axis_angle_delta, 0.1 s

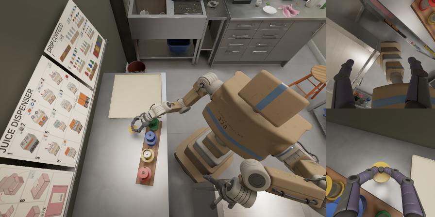R 499 -417 173, 72 -26 -64, -33 -94 1, 11, tips 0 -13 146, 0 15 147. L 383 142 359, 0 0 -100, 0 -100 0, 126, tips 0 75 146, 0 -74 147. Base. Camera 567 -12 1134, -29 -36 -89, -79 62 0

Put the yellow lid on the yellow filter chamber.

right position: 0.8 5.1 1.1; rotation: 0.09 0.07 0.99 5.0; gripper: 0.0; thumb: 0.0 0.6 -0.2; index: 0.0 -0.9 -0.3
left position: 0.0 0.0 0.0; rotation: -1.00 -0.02 -0.02 0.1
base: 0.0 0.0 0.0
